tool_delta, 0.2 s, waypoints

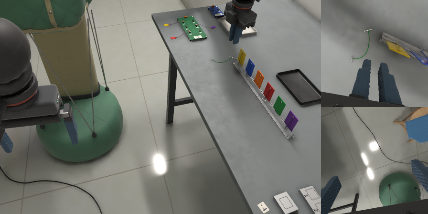R -217 436 304, 0 100 0, -99 0 -16, 110. L 278 581 863, 1 100 -1, 46 -1 -89, 13. Camera 695, 1 74 67, 100 -2 0

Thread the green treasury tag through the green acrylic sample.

R501499500500500500500 L460468530501500491500
